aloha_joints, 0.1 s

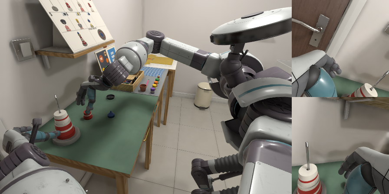R joints 139 24 -101 111 52 -87 131, 785 70 943, 29 27 -92, 83 -55 10, 62, tips 21 17 153, 29 99 155, 6 99 155. L joints 126 72 -96 102 111 -18 46, 829 281 946, 16 -85 -50, -98 -18 -2, 92, tips 21 -2 153, 30 -114 155, 6 -114 154. Torso joints 286. Base. Camera 358 620 1359, 19 -85 -49, -97 -23 3
[2.192, 1.248, -1.682, 1.788, 1.937, -0.312, 0.796, 0.77, 0.021, -0.002, 0.153, 0.030, -0.114, 0.155, 0.006, -0.114, 0.154, 2.426, 0.420, -1.755, 1.931, 0.903, -1.514, 2.282, 0.52, 0.021, 0.017, 0.153, 0.029, 0.099, 0.155, 0.006, 0.099, 0.155, 0.286, 0.000, 0.000, 0.000]

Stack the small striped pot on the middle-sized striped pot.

[2.190, 1.248, -1.683, 1.787, 1.938, -0.311, 0.794, 0.77, 0.021, -0.003, 0.153, 0.030, -0.113, 0.155, 0.006, -0.114, 0.154, 2.429, 0.476, -1.776, 1.943, 0.902, -1.413, 2.114, 0.52, 0.021, 0.017, 0.153, 0.029, 0.099, 0.155, 0.006, 0.099, 0.155, 0.287, 0.000, 0.000, 0.000]
